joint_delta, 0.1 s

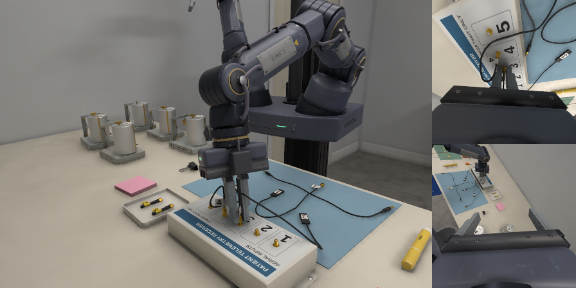R joints -20 -24 -8 107 1 52 121, 388 -205 471, 68 43 -59, 71 -58 40, 110. L joints 2 70 3 39 -39 66 70, 705 269 58, 14 22 -97, -85 52 0, 8. Torso joints 521. Camera 1085 553 346, -72 -62 -32, -65 76 -4

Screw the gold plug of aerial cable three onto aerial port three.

L512483515534491467419499
